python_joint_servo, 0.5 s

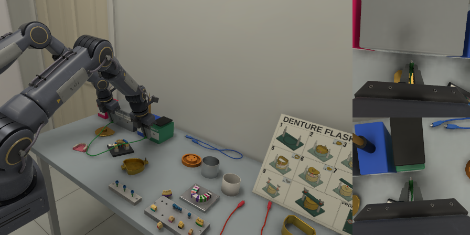R joints -17 69 -15 65 -16 33 23, 662 -87 54, 30 0 -95, 0 -100 0, 10. L joints -10 66 -11 69 -22 32 21, 661 140 53, 30 0 -95, 0 -100 0, 10. Torso joints 535. Base. Camera -120 -838 647, 72 55 -42, 62 -78 5
right.servo_j([-0.304, 1.213, -0.268, 1.143, -0.276, 0.583, 0.399])
right.gripper.move(0.010)
left.servo_j([-0.176, 1.149, -0.193, 1.199, -0.375, 0.552, 0.365])
left.gripper.move(0.010)
torso.move(0.535)
base.move(0.000, 0.000, 0.000)

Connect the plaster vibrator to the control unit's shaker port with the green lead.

right.servo_j([-0.276, 1.239, -0.250, 1.067, -0.273, 0.625, 0.363])
right.gripper.move(0.000)
left.servo_j([-0.154, 1.175, -0.176, 1.122, -0.368, 0.597, 0.336])
left.gripper.move(0.000)
